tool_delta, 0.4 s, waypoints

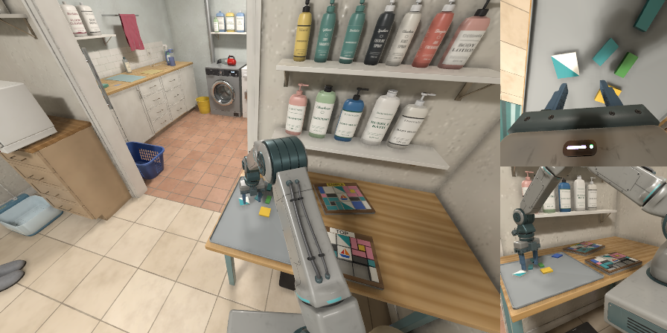R 9 698 613, 0 100 0, 98 0 17, 62. Base. Camera 749, 0 62 78, 100 0 0

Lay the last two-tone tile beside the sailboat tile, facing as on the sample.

R536467511500500495500 B500500500
